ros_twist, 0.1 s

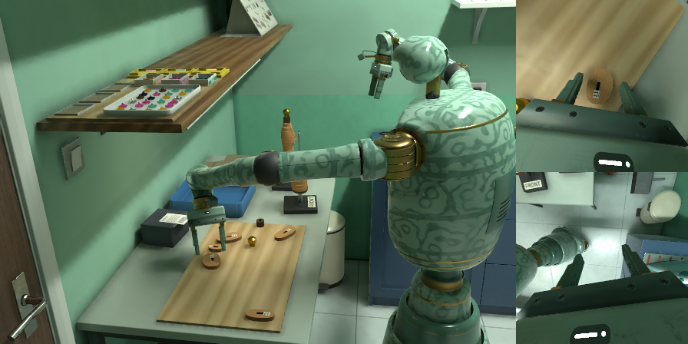R 481 -434 322, 11 23 -97, 70 -71 -9, 70. L 515 486 57, -40 32 -86, 62 79 0, 66. Base. Camera -478 1397 843, 61 -70 -38, -77 -64 -5

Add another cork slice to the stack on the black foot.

right_twist: {linear: {x: 0.000, y: 0.000, z: 0.000}, angular: {x: 0.00, y: 0.00, z: 0.00}}
right_gripper: {position: 0.070}
left_twist: {linear: {x: -0.002, y: -0.003, z: -0.019}, angular: {x: 0.00, y: 0.00, z: 0.00}}
left_gripper: {position: 0.066}
cmd_vel: {linear: {x: 0.000, y: 0.000}, angular: {z: 0.00}}
